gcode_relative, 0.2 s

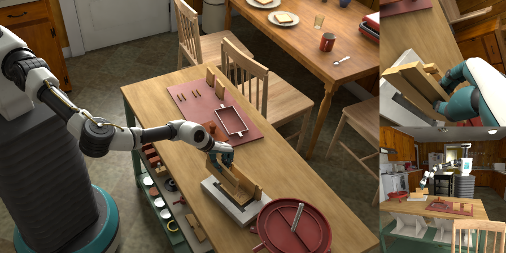R 382 -733 137, -9 -36 -93, 99 -13 -4, 8, tips 15 35 125, 23 58 126, 6 57 125, -10 42 57, -22 42 52. Base. Camera -374 -1288 1244, 52 50 -69, 70 -72 1

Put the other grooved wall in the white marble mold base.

G91 G1 X-12.8 Y-34.0 Z-8.1 A0.1 B-1.6 C-0.2 S0.0
